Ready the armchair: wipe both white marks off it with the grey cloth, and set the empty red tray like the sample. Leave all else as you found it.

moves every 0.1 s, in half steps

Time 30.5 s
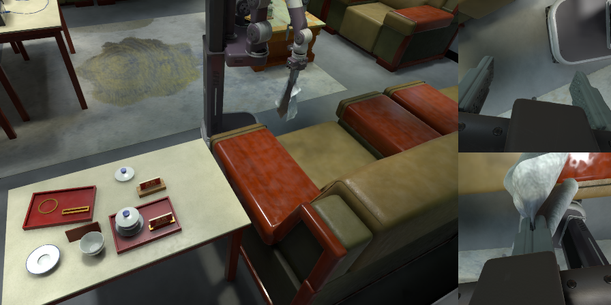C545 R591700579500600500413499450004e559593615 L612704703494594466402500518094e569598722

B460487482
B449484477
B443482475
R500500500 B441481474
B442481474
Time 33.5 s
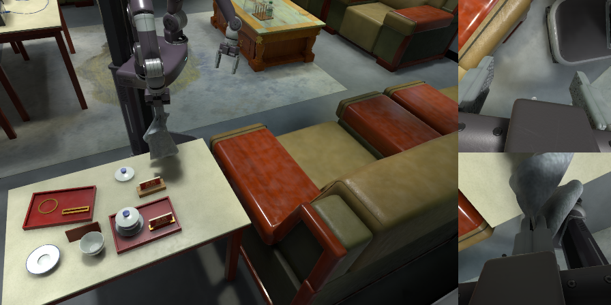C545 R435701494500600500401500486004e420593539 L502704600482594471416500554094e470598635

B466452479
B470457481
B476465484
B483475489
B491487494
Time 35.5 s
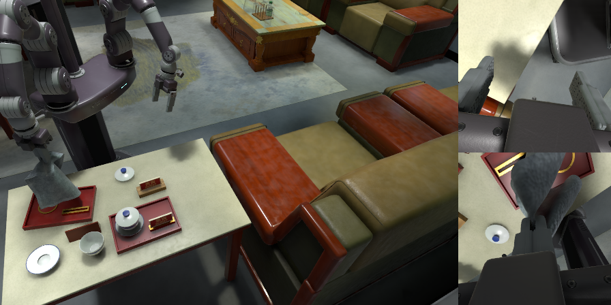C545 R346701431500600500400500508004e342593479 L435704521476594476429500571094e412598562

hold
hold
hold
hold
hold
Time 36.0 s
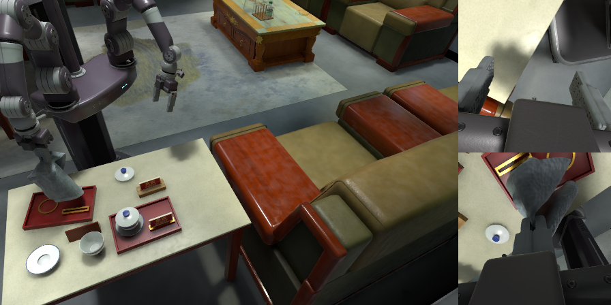C545 R347701432500600500400500508004e342593479 L435704521476594476429500571094e412598562

hold
hold
hold
R526502522500496500500e508492504 L502506526506482500500e500502500
R555508543500492500500 L505516554512464498500
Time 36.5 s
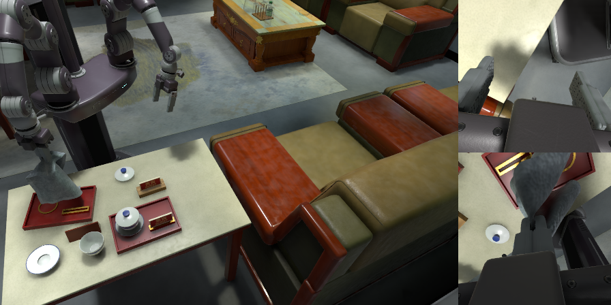C545 R349701433500600500400500507004e343593479 L436704522477594476426499568094e412598563

R577510557500490500500 L509522576514452498500
R587510561500490498500 L509524584516446498500
R595510560500488498500 L509524586518440498500
R595512560500488498500 L509524588518440498500
R593514563502488498500 L509524586518442496500
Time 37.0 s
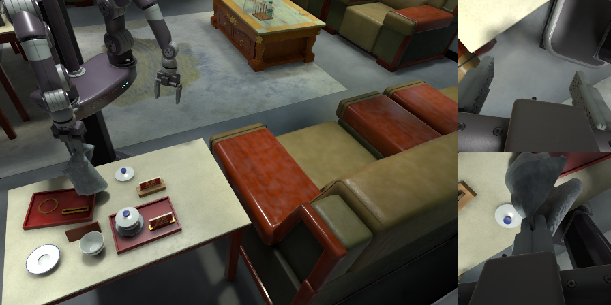C545 R369704446499600499400499498004e350592484 L438710541488597481405494529094e411596570

R587514571502488496500 L509526586518442496500
R585514577502486496500 L509526588516440496500
R581514577502486498500 L507524590516440498500
R583514575502486498500 L507524590518440498500
R587514571502488498500 L507524584516442498500
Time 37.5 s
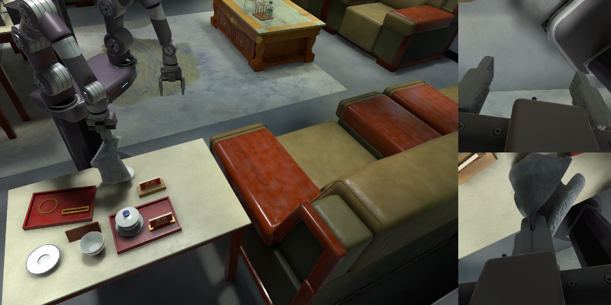C545 R393708466499600499401499486004e361594487 L440717566498600492404496471094e414596577

R589514569502488498500 L505522572514450498500
R591514569502486498500 L503516556512462498500
R589514569502486498500 L502508530508480498500
R589514569502486498500 L500502512
R589514567502486496500
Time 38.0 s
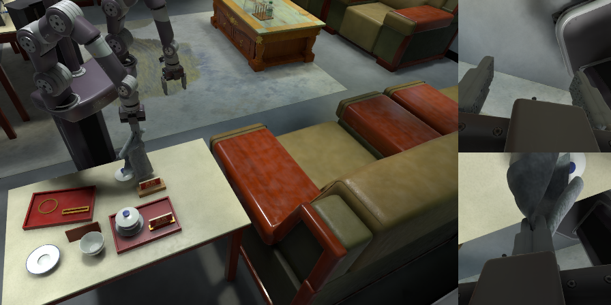C545 R414712483499600499403498476004e377600492 L441721577500600500416500445094e418598580

R591514567502486496500 L498498500500500500500
R591514567502486498500
R589514567502488498500
R589514567500488498500
R585514565500486498500
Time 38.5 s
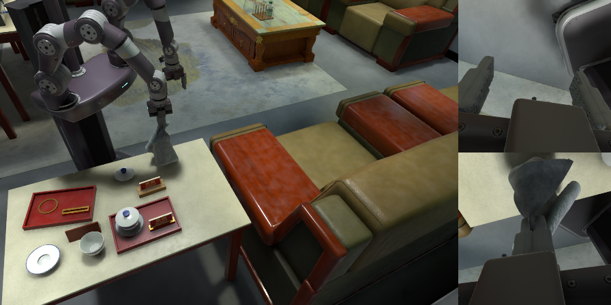C545 R440716502499600499407499464004e393610501 L441721577500600500416500445094e418598580

R573510555502488498500
R555512541502492498500 L498498500
R534526515
R518542490
R510550478
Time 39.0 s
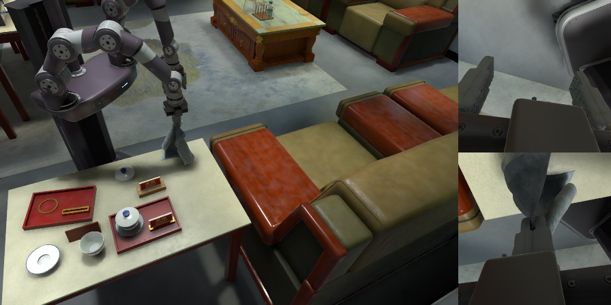C545 R453723509499600500409499459004e402620505 L441721577500600500416500445094e418598580

R508552476500498498500
R508556474
R510562472
R513570466
R515574460
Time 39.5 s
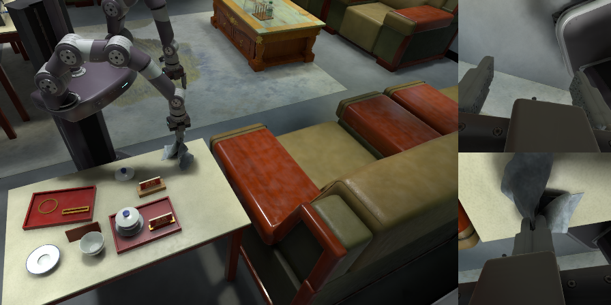C545 R456739502499600500409499458004e409632501 L441721577500600500416500445094e418598580

R517572458
R517566458
R517558458
R519548458
R519540456
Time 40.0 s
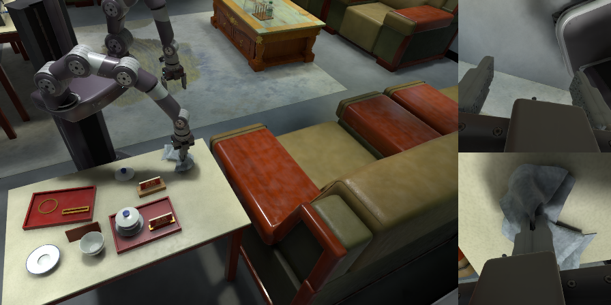C545 R461755493499600500409499458004e414649494 L441721577500600500416500445094e418598580

R519534454
R519532454e520532470 Le500500500
R517528460
R508520474
R504506490
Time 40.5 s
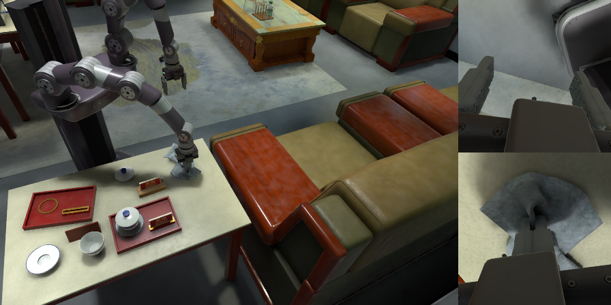C545 R466764482499600500409499458004e418658488 L441721577500600500416500445094e417598580

R500498498
hold
hold
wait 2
L498496500
hold
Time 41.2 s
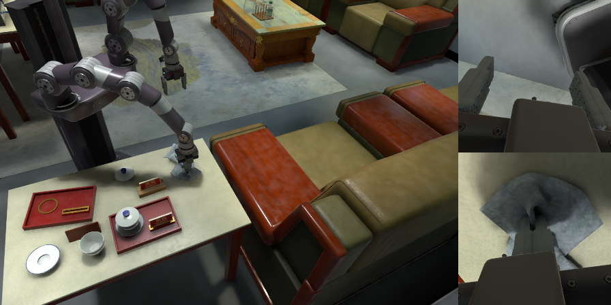C545 R466764481500600500409500458004e418658488 L441721577500600500416500445094e417597580

hold
hold
R498500500500500500540
R498500500500500500540
R498498500500500500540
R500498500500498498514
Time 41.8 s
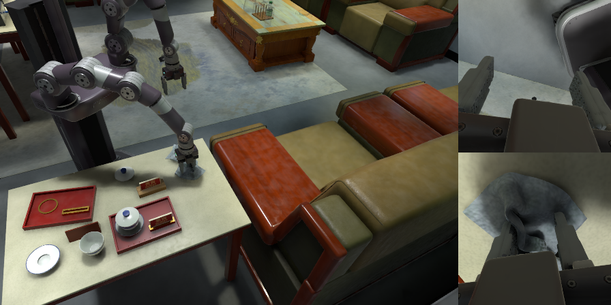C545 R466764481500600500409499458046e418658488 L441721577500600500416500445094e417597580

hold
R498500498500500500500
hold
R498498500
hold
hold
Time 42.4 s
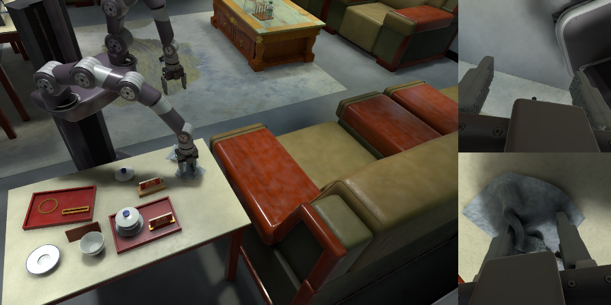C545 R466764481500600500409500458050e418658488 L441721577500600500416500445094e417597580

R498480500
R500462500
R500454500
R494452496
R472446474500502500500
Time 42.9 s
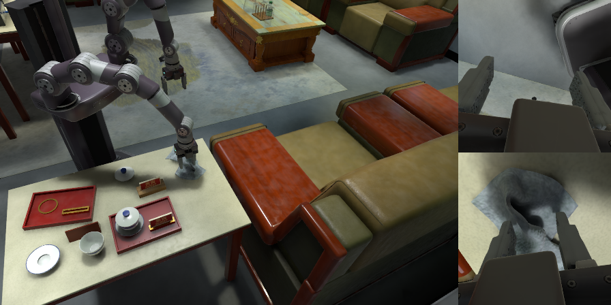C545 R465754481500600500409500458050e417650488 L441721577500600500416500445094e417597580

R449444451500504500500
R429454435
R421466427500504502500
R419478425500506502500
R417484423500506502503
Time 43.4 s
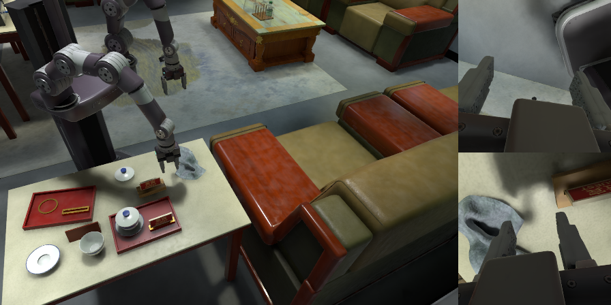C545 R447745463500600500408500462050e408634478 L441721577500600500416500445094e417597580

R415488423500504500500
R415490423500504500500
R415492423500504502500
R417494423500504502500
R419494425498506502500
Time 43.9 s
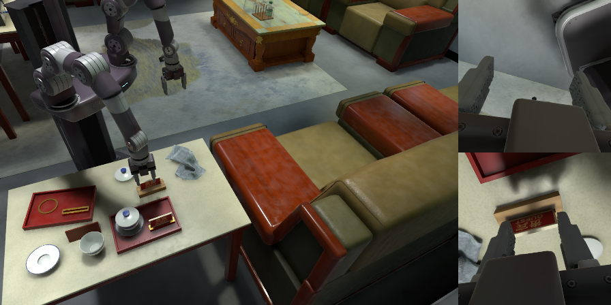C545 R426743443501600501406501465053e397627463 L441721577500600500416500445094e417597580

R419492423498506502503
R417492423
R415494423500504500500
R417494423500504500500
R417494423498506502500
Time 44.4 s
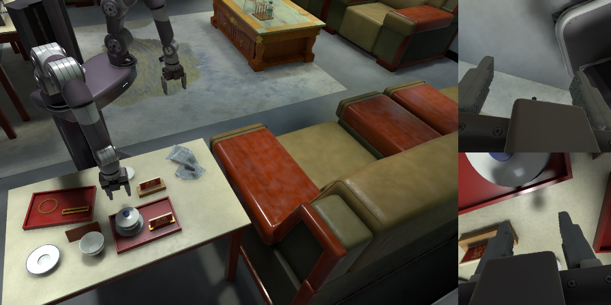C545 R404741422501600501405501469056e383624450 L441721577500600500416500445094e417597580

R419498423498506502500
R417502423
R417508423500504500500
R417512421498504500503
R419514423498504502500
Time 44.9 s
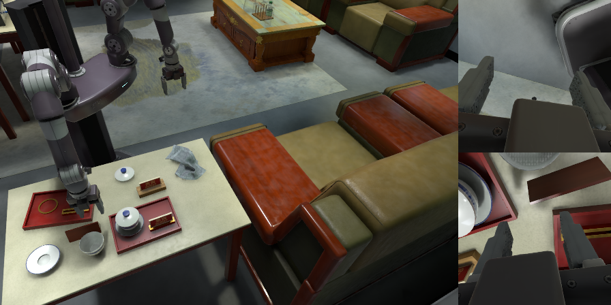C545 R383743402501600501404501473059e369628438 L441721577500600500416500445094e417597580

R419516425498506502500 L498500502
R419516425
R417518423498504500500
R419526425498504502500
R427536431498504502500
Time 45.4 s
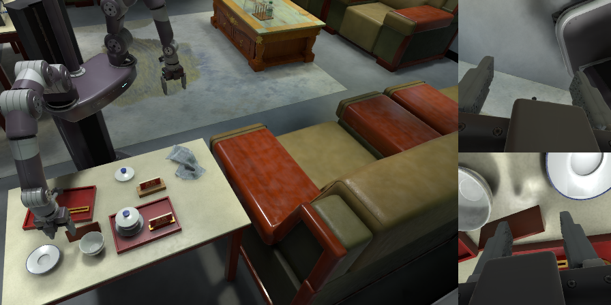C545 R363749383500600501403500477059e355638428 L440721577500600500416500445094e417597580

R441540445498504502500
R455536459
R474520480498502500500
R492506494
hold
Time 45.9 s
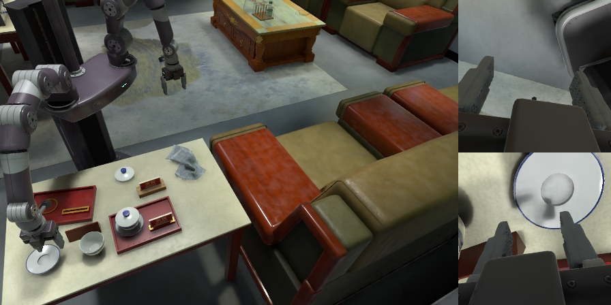C545 R355755376500600500402500479059e349648423 L440721577500600500416500445094e417598580

hold
R502510488
R504520476
R506524474
R506524474
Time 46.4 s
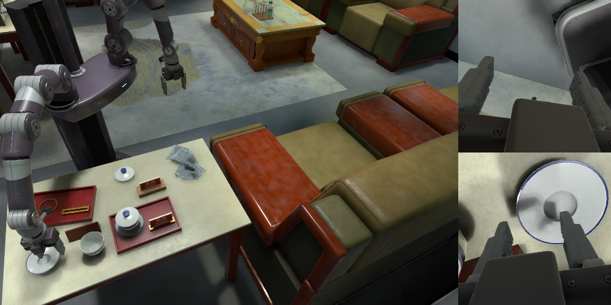C545 R356759371500600500402500479059e350655422 L440721577500600500416500445094e417598580

R504528486
R502530496
R500524500
R500516502
R498506502
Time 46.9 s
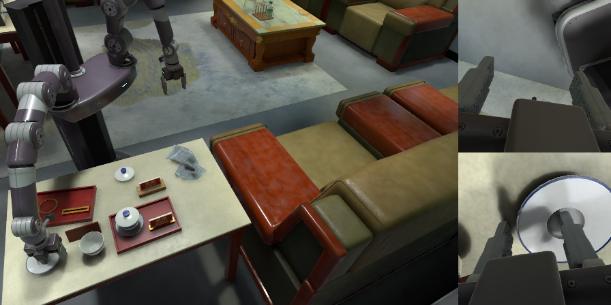C545 R357765369500600500402500479059e350663421 L440721577500600500416500445094e417598580

hold
hold
R500500502500500500496
R500498502500500500460
R500496504500500500460
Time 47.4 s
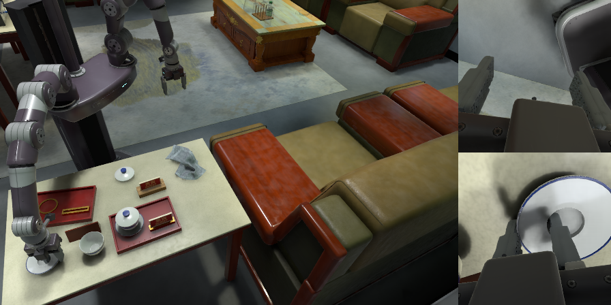C545 R357765369499600500402499479036e350663422 L440721577500600500416500445094e417598580

R498498504500500500464
hold
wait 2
R500492502
R500482504
R494454520
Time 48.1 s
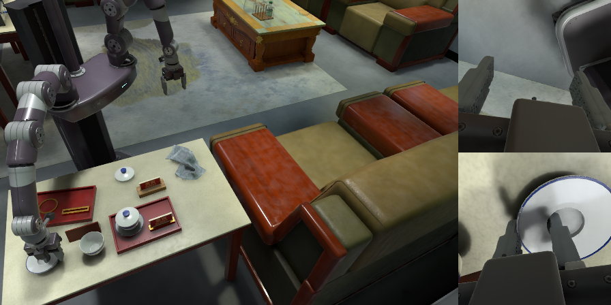C545 R357764369500600500402500479036e350662422 L440721577500600500416500445094e417598580

R485430540
R479426560
R473440576
R469464588
R467482593
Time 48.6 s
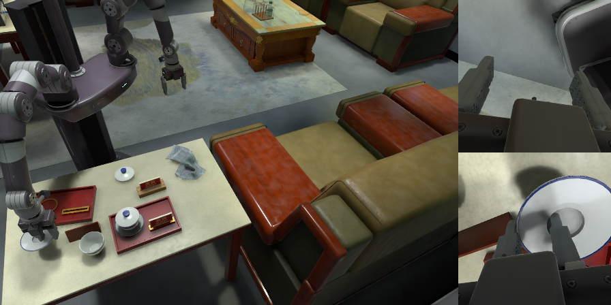C545 R351750385500600499402500479036e347638427 L440721577500600500416500445094e417598580

R466492597
R464494597
R466496597
R466498597
R466498597
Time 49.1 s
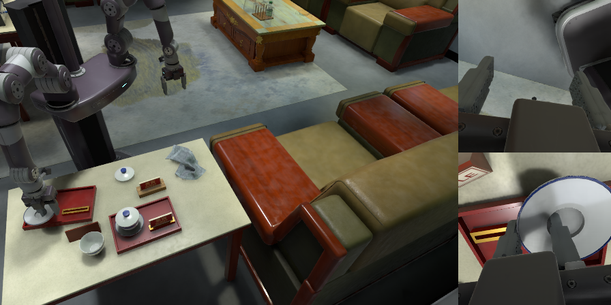C545 R342750409500600499402500479036e342628434 L440721577500600500416500445094e417598580

R467496593
R473496578
R481496560
R489498532
R496498512
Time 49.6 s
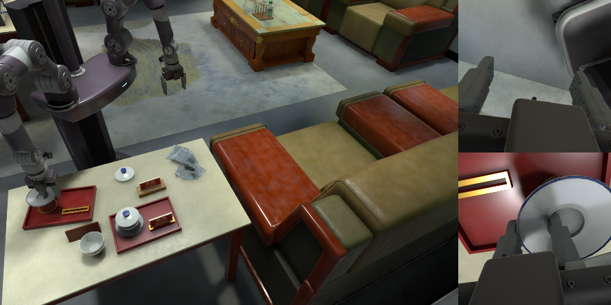C545 R336750427500600499402499479036e337624439 L440721577500600500416500445094e417598580

hold
hold
hold
hold
R498516500
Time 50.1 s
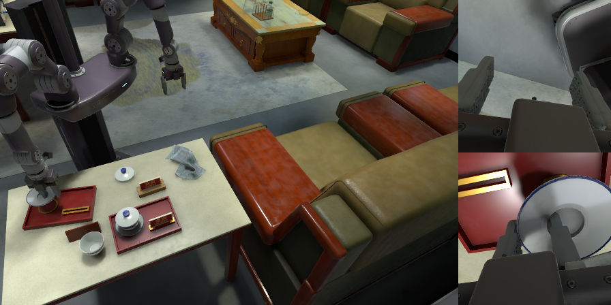C545 R336750427499600500402499479036e337624439 L440721577500600500416500445094e417598580

R496534498e496534492
R496542500e496544496 Le500500500
R498540498e496542500 Le504496500
R498536498e498540502 Le508498500
R500534502e498538504 Le504500500
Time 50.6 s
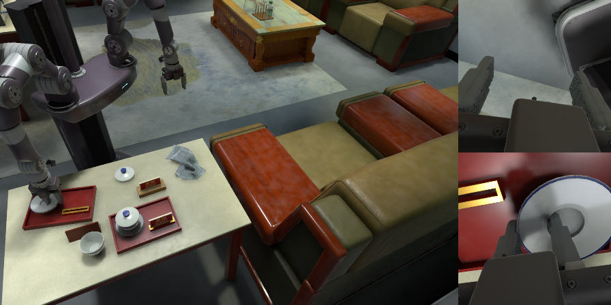C545 R335761426499600500402499479036e336635438 L440721577500600500416500445094e418597580

R500524502e498528506 Le504500500
R500516502e500518504
R500506500e498506504
Re498504504 Le498502500
R500500502500500498500e498500498
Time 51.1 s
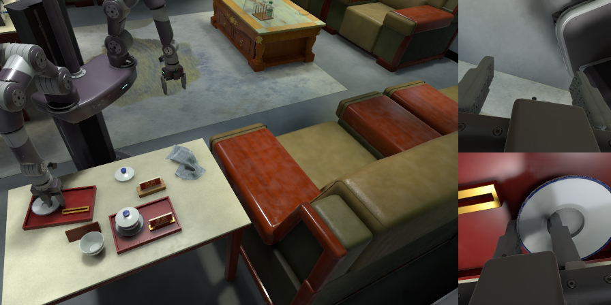C545 R336764426499600500402499479036e337639439 L440721577500600500416500445094e418597580

Re498500498
hold
hold
R500500502500500500517
R500498502e500502506 Le502500500
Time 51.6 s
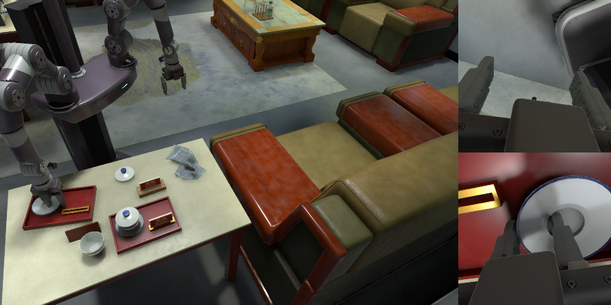C545 R336764426500600500402500479053e336639439 L440721577500600500416500445094e418597580

Re500500506
hold
hold
hold
hold
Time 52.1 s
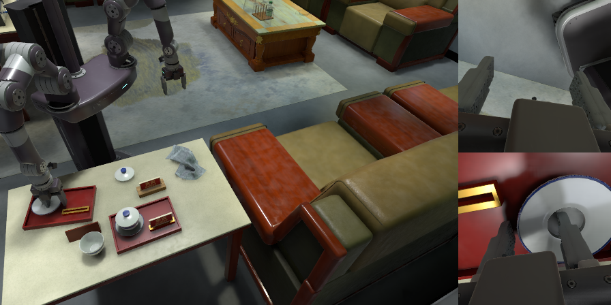C545 R336764426500600500402500479053e337639439 L440721577500600500416500445094e418597580

R500480500
R504460496500500500506
R524450480
R549452461500500500511
R567466449
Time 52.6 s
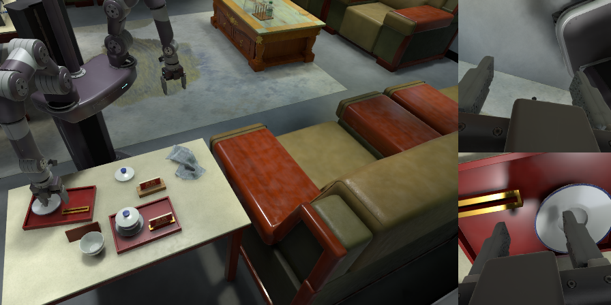C545 R342754421499600499402499479065e341631441 L440721577500600500416500445094e418597580

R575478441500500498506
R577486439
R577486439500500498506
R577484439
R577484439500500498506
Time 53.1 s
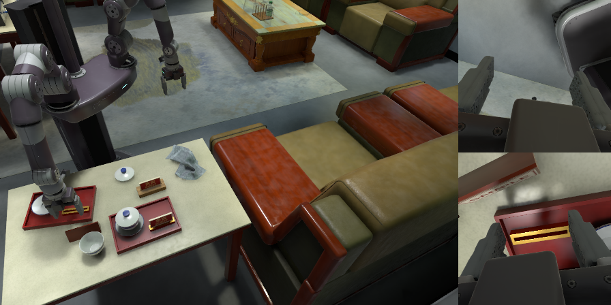C545 R361750407500600500402500479077e354632438 L440721577500600500416500445094e418597580

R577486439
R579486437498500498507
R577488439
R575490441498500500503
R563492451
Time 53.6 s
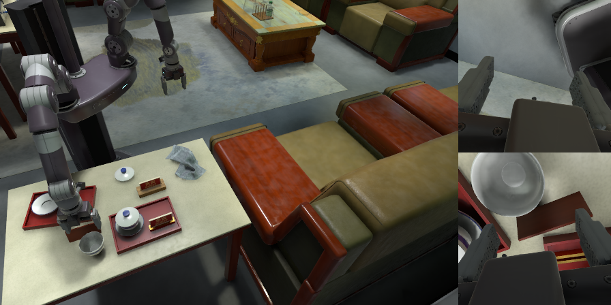C545 R383747389500600500402500479093e365639434 L441721577500600500416500445094e418597580

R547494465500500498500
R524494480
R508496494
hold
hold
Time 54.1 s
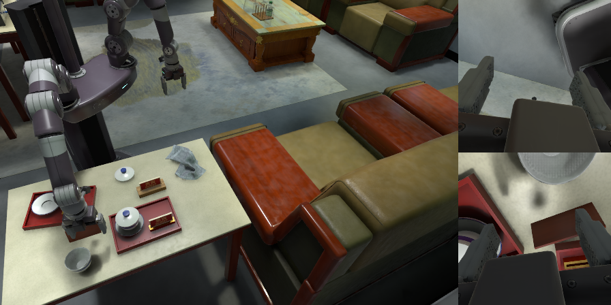C545 R388746386501600500402501479093e368643433 L440721577500600500416500445094e418597580

hold
hold
hold
R514482526500478500494
R527466552498458500486
R537456573498442500500
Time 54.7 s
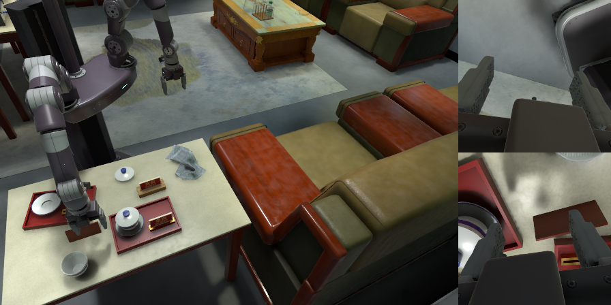C545 R390744391501600499406500465079e369638436 L440721577500600500416500445094e418597580

R541460581500436500492
R545474583502432500500
R545492585502432502492
R545504585502432502500
R545508585500432500493
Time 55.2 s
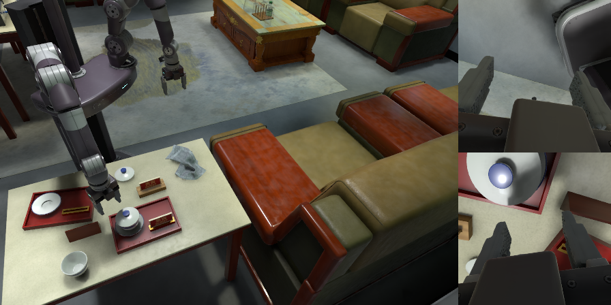C545 R402739412500600499442499418063e377628448 L441721577500600500416500445094e418597580

R543510585502432500500
R543512583502434500492
R545512583502432500500
R545512583500432498492
R543512585500432498500
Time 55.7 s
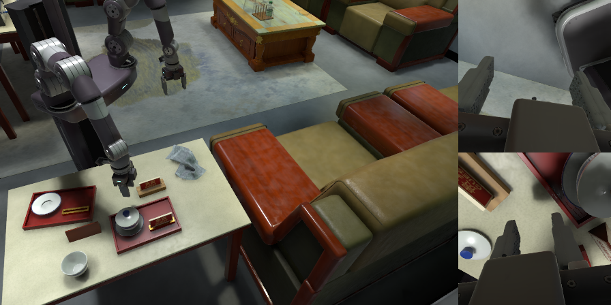C545 R414742433500600499500499400040e386627459 L441721577500600500416500445094e418597580

R541512583502434500495
R537510569502444500500
R527508550502458500500
R516504530500476498500
hold
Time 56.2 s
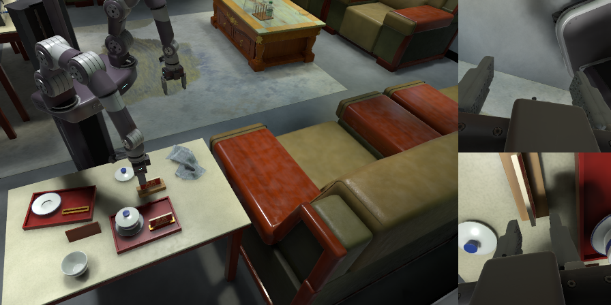C545 R422745448500600499542499409035e393628467 L441721577500600500416500445094e418597580

hold
R498498498502500500500
hold
hold
hold
R498498502
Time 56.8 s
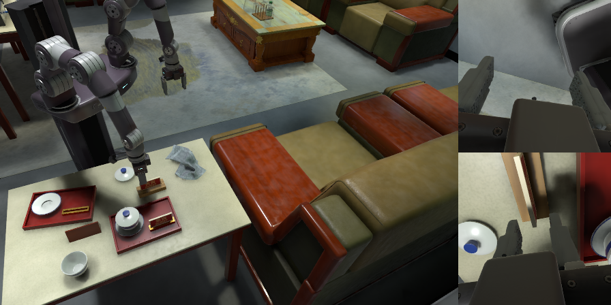C545 R422745448500600500543500409035e393628467 L441721577500600500416500445094e418597580

R504502506500498500500
R512510512500496500500
R516516514500496500500
R512518512
R506526506
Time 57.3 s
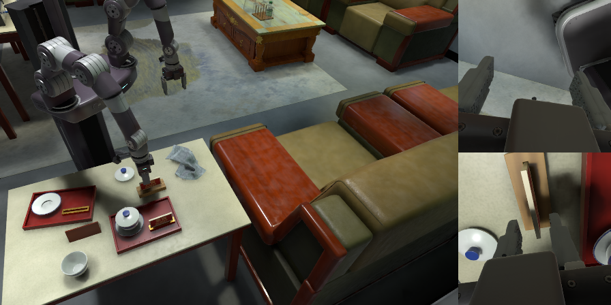C545 R425748451500600500544500410035e395631468 L441721577500600500416500445094e418597580

R500540502
R498540502
R498526500
R498510500
hold
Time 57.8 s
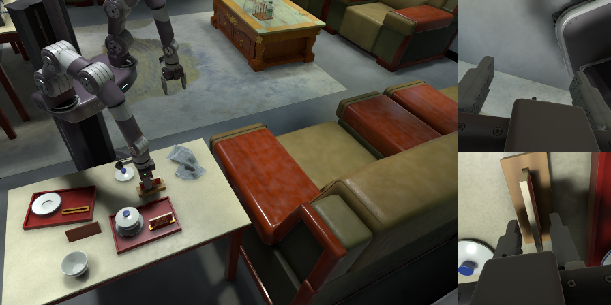C545 R425756451500600500545500410035e397638467 L441721577500600500416500445094e418597580

hold
R500498500500498500464
hold
hold
hold
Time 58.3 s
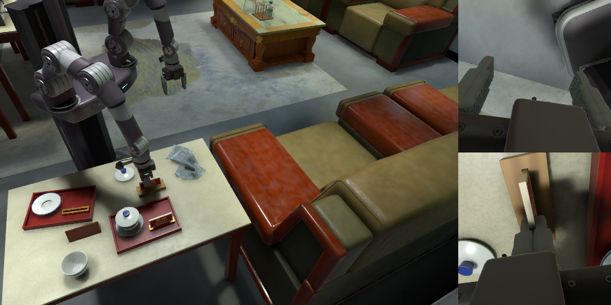C545 R426756451500600500545500411005e397638467 L441721577500600500416500445094e418597580

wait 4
R498498500
hold
hold
hold
R498470500
R494444498500502500500
R464442487500504500500
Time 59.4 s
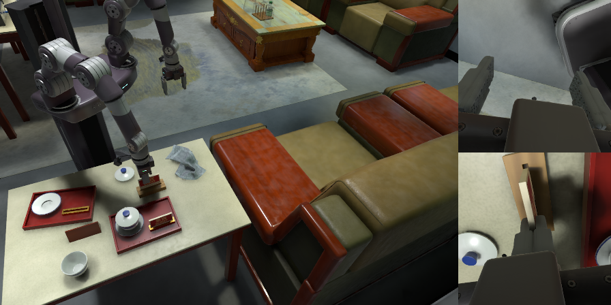C545 R425749451500600499544499410004e396633468 L441721577500600500416500445094e418597580

R432456477500506500500
R410476471500508500500
R405490466500510500500
R403498464500512502500
R401500464500510502500
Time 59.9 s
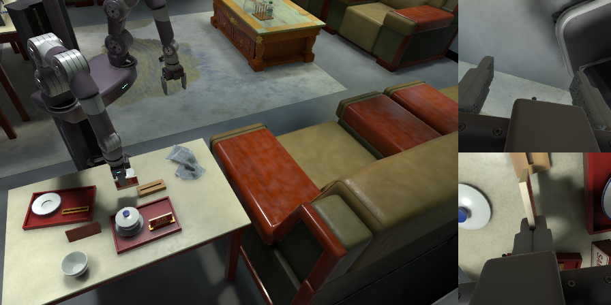C545 R401745442501600500537500407004e383624461 L441721577500600500416500445094e418597580

R401498466500510502500e440494471 Le502500500
R401498466500510502500
R401498464500510502500
R403500464498510500500
R401500464498510500500
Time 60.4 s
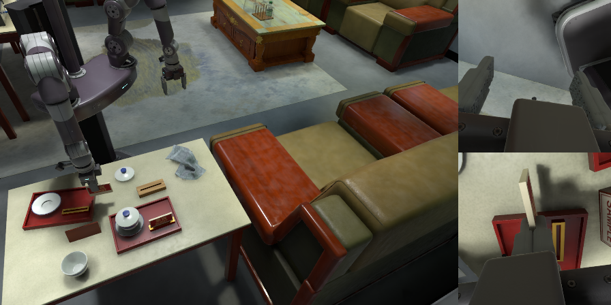C545 R376745433501600500529500404004e367622453 L441721577500600500416500445094e418597580

R401498466500510502500
R401500466500510502500
R405502466500510502500
R418504471500508502500
R438504479498506502500
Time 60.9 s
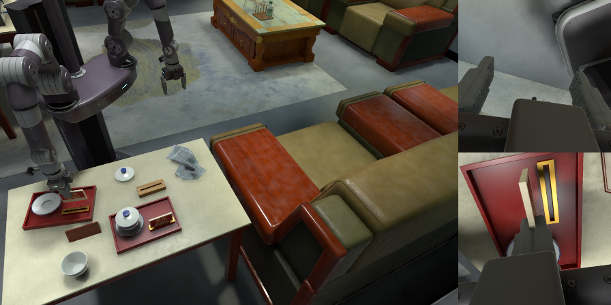C545 R353746424501600500521500402004e350623447 L440721577500600500416500445094e418597580

R464504489
hold
R498498500
R500498500
hold
hold
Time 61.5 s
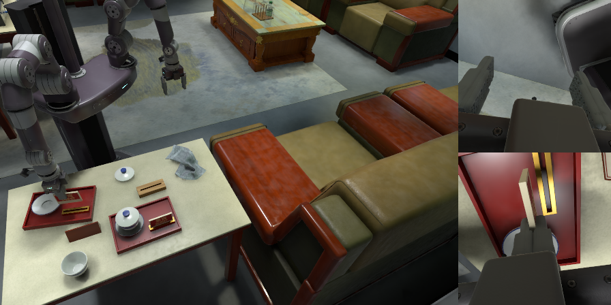C545 R350746423500600500520500402004e347624446 L440721577500600500416500445094e418597580

R510504490
R520510480
R522512476500498500500
R518514482
R510514492
